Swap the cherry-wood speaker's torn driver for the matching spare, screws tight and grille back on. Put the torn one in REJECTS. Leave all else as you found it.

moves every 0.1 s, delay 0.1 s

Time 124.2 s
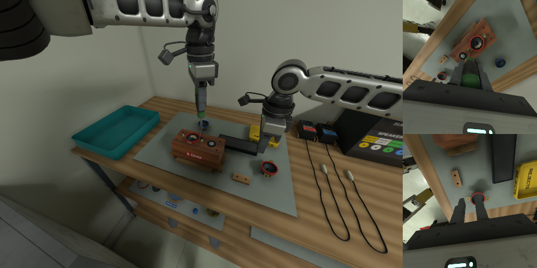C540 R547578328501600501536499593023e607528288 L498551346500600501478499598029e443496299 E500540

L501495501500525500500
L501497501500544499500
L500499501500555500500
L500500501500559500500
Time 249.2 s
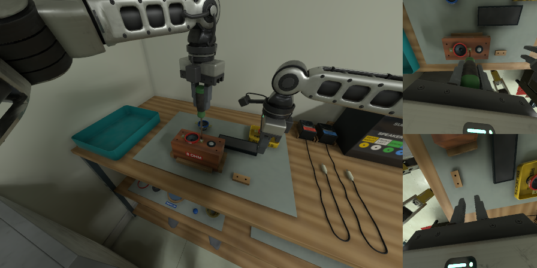C540 R547579327500600499536501593022e607526287 L499551346500600500587500451029e442504303 E500540

L499500500500440500500
L499500500500440500500e502490496
L499499500500440500500
L500499500499440500500
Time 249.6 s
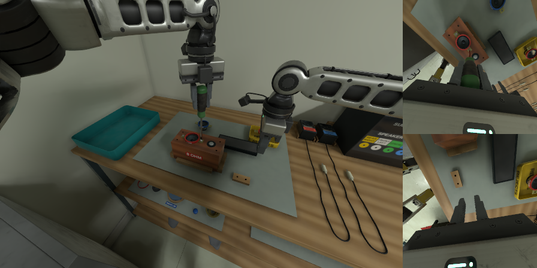C540 R547579327500600499536501593022e607526287 L499552346500600501593500538029e442501302 E500540

L500500500499441499500
L499500500500445500500
L499500500500465500500
L500499499500487500500
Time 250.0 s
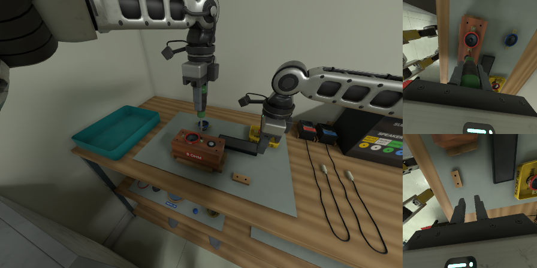C540 R547579327500600499536501593022e607526287 L499551346500600500535500594029e443498300 E500540

L499500500
hold
L500500500
hold
L500503500
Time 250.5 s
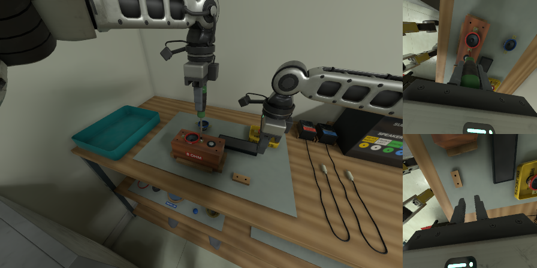C540 R547579327500600499536501593022e607526287 L499552346500600500530500595029e443497300 E500540

L500508500
L500509500500513500500
L500507500500537500500
L501507501500554500500
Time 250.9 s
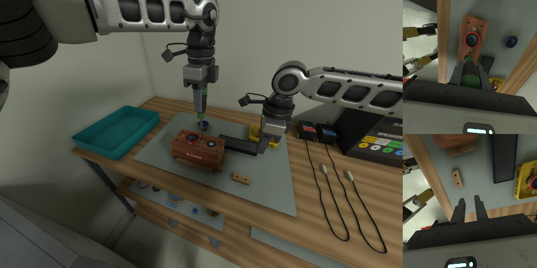C540 R547579327500600500536500593022e607526288 L499553346500600501544499590029e443498301 E500540

L501506501500560500500
L501506501500560500500
L501506500500560500500e499507503
L501506500500561500500
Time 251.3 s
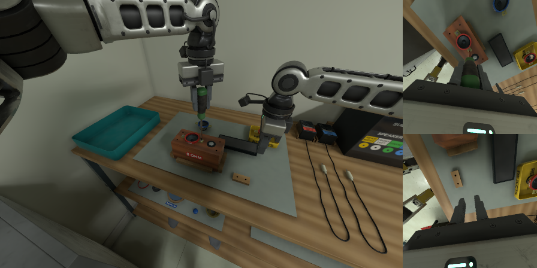C540 R547579327500600500536501593022e607526288 L499553346500600501597500524029e442502302 E500540

L501506500500561500500
L501506500500560500500
L500506500500560500500
L500506499500561500500
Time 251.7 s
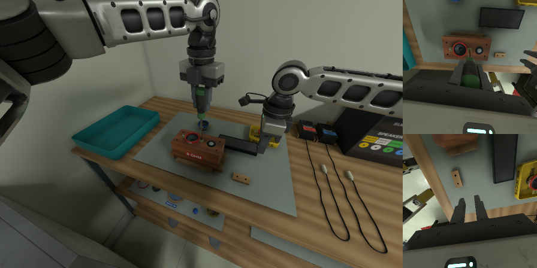C540 R547578327500600500536501593022e607526288 L499553346500600501579500439029e442504303 E500540

L500506500500561500500
L500506500499561500500
L500506500499560500500
L500506499500560500500
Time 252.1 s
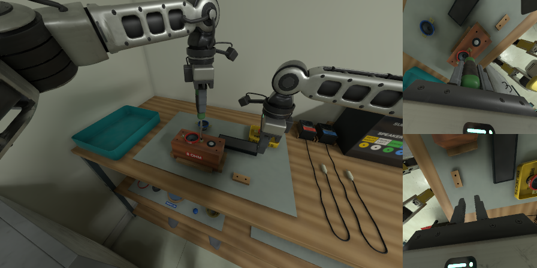C540 R547578327500600500536501593022e607526288 L499553346500600500501500400029e441508304 E500540

L500506499500561500500
L499506500500562500500e499505502
L499506500499562500500e499504501
L500506500500553501500
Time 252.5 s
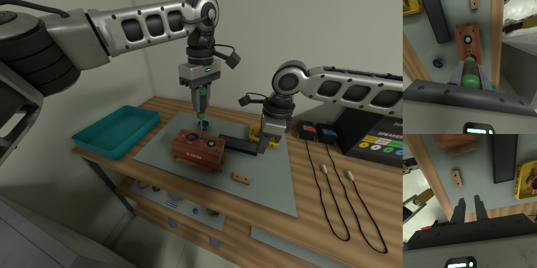C540 R547578327500600500536501593022e607526288 L499553346501600500423501436029e440510305 E500540

L500506500500538501500
L500506500500527500500
L500506500499523500500
L500506500499523501500
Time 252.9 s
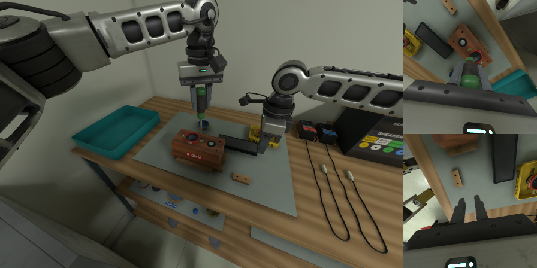C540 R547578327500600500536501593022e607526288 L499553346501600500402501480029e440511305 E500540

L500500500500495500500
hold
hold
hold
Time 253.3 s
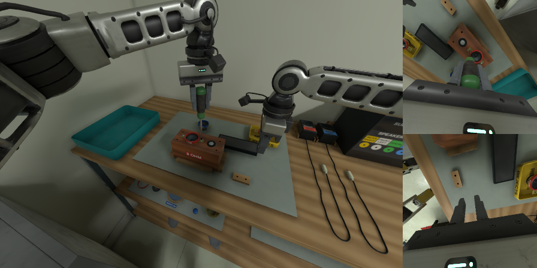C540 R547578327500600499536501593022e607526287 L499553345501600500402501479029e440511305 E500540

hold
R496496501501500504530 L500495500
R492490502503500508500 L500490500500499500500
R488485502505500512500 L500486499498490497500
R485481503506500514500 L500485499496479493500
